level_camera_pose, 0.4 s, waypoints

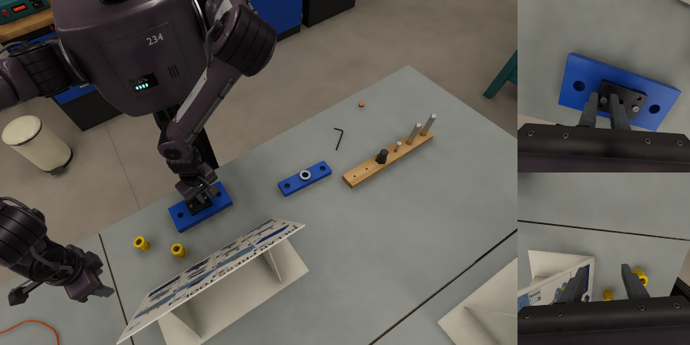R -433 688 142, 0 100 0, -68 0 74, 52. L -241 802 417, 0 100 1, -72 0 -69, 17. Base. Camera 856, -7 85 53, 100 9 0
R392672286500600500432500574052 L440700354500600501428500431017 B500500500

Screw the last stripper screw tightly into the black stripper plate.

L440700354500600500508500400017
